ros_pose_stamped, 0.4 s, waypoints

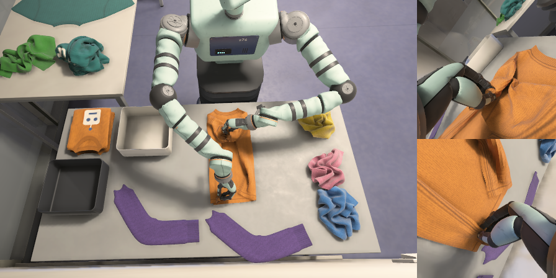R 670 -75 788, 30 -50 -81, 37 85 -39, 0, tips 13 36 103, 18 47 105, 3 46 104. L 394 -29 803, 0 -34 -94, 4 94 -34, 0, tips 13 -34 103, 17 -47 105, 3 -44 104. Base. Camera 897 -98 1797, -42 -2 -91, 3 100 -3
right_pose: {position: {x: 0.6704, y: -0.0750, z: 0.7882}, orientation: {x: 0.146, y: 0.941, z: -0.237, w: 0.195}}
right_gripper: {position: 0.0000}
right_thumb: {thumb_x: 0.0133, thumb_y: 0.0357, thumb_z: 0.1026}
right_index: {index_x: 0.0183, index_y: 0.0469, index_z: 0.1047}
right_middle: {middle_x: 0.0033, middle_y: 0.0464, middle_z: 0.1039}
left_pose: {position: {x: 0.3941, y: -0.0289, z: 0.8033}, orientation: {x: 0.019, y: 0.984, z: -0.175, w: 0.002}}
left_gripper: {position: 0.0000}
left_thumb: {thumb_x: 0.0130, thumb_y: -0.0343, thumb_z: 0.1029}
left_index: {index_x: 0.0171, index_y: -0.0467, index_z: 0.1053}
left_middle: {middle_x: 0.0034, middle_y: -0.0441, middle_z: 0.1038}
base: {forward: 0.0000, left: 0.0000, turn_left: 0.000}

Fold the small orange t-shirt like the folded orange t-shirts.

right_pose: {position: {x: 0.6710, y: -0.0629, z: 0.7862}, orientation: {x: 0.145, y: 0.941, z: -0.237, w: 0.195}}
right_thumb: {thumb_x: 0.0143, thumb_y: 0.0459, thumb_z: 0.0985}
right_index: {index_x: 0.0170, index_y: 0.0378, index_z: 0.1011}
right_middle: {middle_x: 0.0034, middle_y: 0.0443, middle_z: 0.1030}
left_pose: {position: {x: 0.3902, y: -0.0180, z: 0.7998}, orientation: {x: 0.019, y: 0.984, z: -0.175, w: 0.002}}
left_thumb: {thumb_x: 0.0147, thumb_y: -0.0452, thumb_z: 0.0987}
left_index: {index_x: 0.0169, index_y: -0.0359, index_z: 0.1009}
left_middle: {middle_x: 0.0036, middle_y: -0.0417, middle_z: 0.1026}
base: {forward: 0.0001, left: 0.0000, turn_left: 0.000}
